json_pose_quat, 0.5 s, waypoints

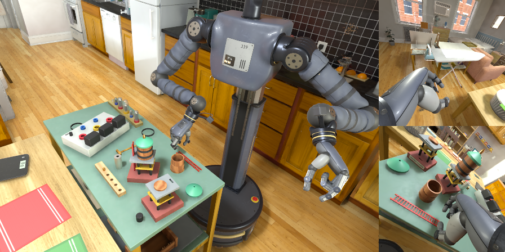R 331 -108 789, 1 0 -100, 98 -21 1, 15, tips 17 26 106, 17 69 108, 6 43 75, -10 40 66, -21 39 60. L 498 460 1056, 72 -15 -68, -21 -98 0, 15, tips 15 -26 124, 15 -68 125, 6 -44 74, -10 -40 66, -22 -40 60. Base. Camera 1061 444 1547, -67 -47 -57, -60 80 6
{"right": {"position": [0.331, -0.108, 0.789], "rotation": [0.002, 0.777, 0.629, 0.004], "gripper": 0.015, "thumb": [0.017, 0.026, 0.106], "index": [0.017, 0.069, 0.108], "middle": [0.006, 0.043, 0.075], "ring": [-0.010, 0.040, 0.066], "little": [-0.021, 0.039, 0.060]}, "left": {"position": [0.498, 0.460, 1.056], "rotation": [0.042, 0.911, -0.098, 0.398], "gripper": 0.015, "thumb": [0.015, -0.026, 0.124], "index": [0.015, -0.068, 0.125], "middle": [0.006, -0.044, 0.074], "ring": [-0.010, -0.040, 0.066], "little": [-0.022, -0.040, 0.060]}, "base": [0.000, 0.000, 0.000]}

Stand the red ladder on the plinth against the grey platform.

{"right": {"position": [0.330, -0.109, 0.739], "rotation": [-0.003, 0.774, 0.633, -0.002], "little": [-0.021, 0.039, 0.059]}, "left": {"position": [0.499, 0.461, 1.056], "middle": [0.006, -0.043, 0.075], "little": [-0.021, -0.040, 0.060]}}
